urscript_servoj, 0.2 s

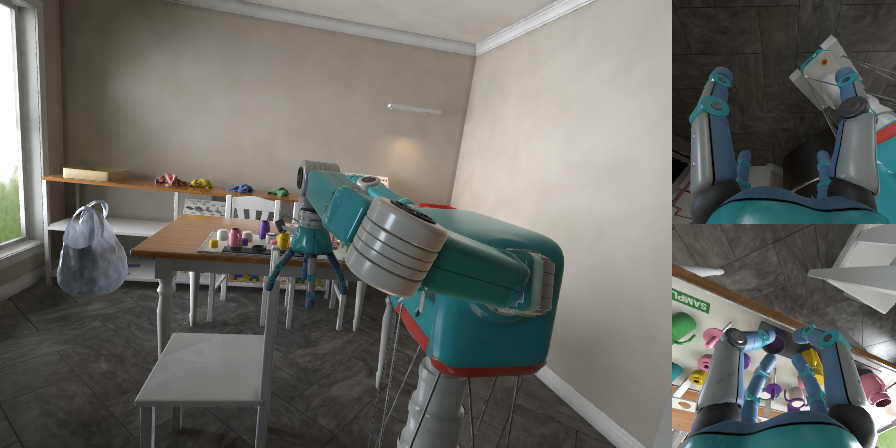R joints 67 99 -77 36 111 -92 -28, 299 -805 193, 0 1 -100, 95 -32 -1, 31, tips 0 -22 123, 22 0 123, 0 22 123, -22 0 123. L joints 98 52 -65 110 -73 98 -9, 396 131 247, 0 0 -100, 0 -100 0, 126, tips 0 73 123, 73 0 123, 0 -73 123, -73 0 123. Torso joints 357. Base. Camera 462 798 509, -16 -97 -19, -98 14 12
servoj([1.1632, 1.7329, -1.3457, 0.6340, 1.9370, -1.6075, -0.4898]) # right
rq_move(192) # right
set_thumb([0.000, -0.022, 0.123]) # right
set_index([0.022, 0.000, 0.123]) # right
set_middle([0.000, 0.022, 0.123]) # right
set_ring([-0.022, 0.000, 0.123]) # right
servoj([1.7143, 0.9023, -1.1277, 1.9195, -1.2684, 1.7068, -0.1499]) # left
rq_move(0) # left
set_thumb([0.000, 0.073, 0.123]) # left
set_index([0.073, 0.000, 0.123]) # left
set_middle([0.000, -0.073, 0.123]) # left
set_ring([-0.073, 0.000, 0.123]) # left
set_torso([0.357])
set_base([0.000, 0.000, 0.0000])

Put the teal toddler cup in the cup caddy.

servoj([1.1652, 1.7306, -1.3455, 0.6311, 1.9344, -1.6091, -0.4911]) # right
set_base([0.004, 0.005, -0.1178])
